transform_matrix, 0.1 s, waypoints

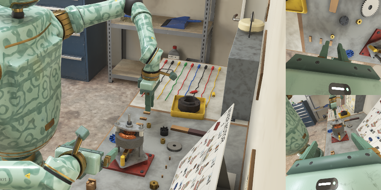R 432 -222 211, -4 95 -30, 100 4 0, 110. L 445 247 99, 0 -1 -100, 2 -100 1, 28. Base. Camera 818 -995 823, -27 84 -46, 95 32 2
right matrix: -0.012 0.999 -0.043 0.432 0.298 0.044 0.954 -0.222 0.954 -0.001 -0.298 0.211; gripper: 0.110
left matrix: 1.000 0.018 0.000 0.445 0.018 -1.000 -0.010 0.247 0.000 0.010 -1.000 0.099; gripper: 0.028
base: 0.000 0.000 0.000

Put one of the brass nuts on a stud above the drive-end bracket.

right matrix: -0.005 0.999 -0.045 0.433 0.298 0.044 0.954 -0.223 0.955 -0.008 -0.298 0.211
left matrix: 1.000 0.018 0.004 0.446 0.018 -1.000 -0.007 0.251 0.004 0.008 -1.000 0.043
base: 0.000 -0.001 0.000
